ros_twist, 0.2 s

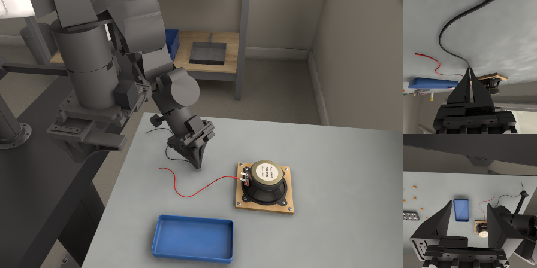R 259 -98 1019, 0 -3 -100, -4 100 -3, 75. L 392 48 814, 56 -32 -76, 50 87 0, 3. Camera 516 -370 1359, -18 68 -71, 97 23 -2

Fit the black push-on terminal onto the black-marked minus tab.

right_twist: {linear: {x: 0.000, y: 0.000, z: 0.000}, angular: {x: 0.00, y: 0.00, z: 0.00}}
right_gripper: {position: 0.075}
left_twist: {linear: {x: -0.005, y: 0.007, z: 0.011}, angular: {x: 0.05, y: 0.06, z: 0.00}}
left_gripper: {position: 0.000}
